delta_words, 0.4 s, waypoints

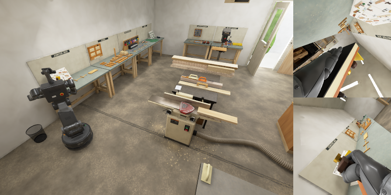R -1670 1128 2039, -86 -17 48, 50 -6 87, 0, tips 17 48 116, 21 53 124, 5 36 119, -11 42 119, -28 56 108. L -1689 1233 2097, 24 -88 40, -46 -47 -76, 29, tips 55 -104 74, 26 -143 97, 4 -153 102, -18 -145 98, -40 -122 85. Base. Camera 2289, -1 59 80, 100 1 0

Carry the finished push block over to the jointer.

R right 1 up 3 away 1 ccw 1 tipright 2t506530481i498472485m501496497r500500500l500500500 L right 33 up 16 away 51 tipaway 0 open 1t500500500i500500500m500500500r500500500l500501500 B500500500
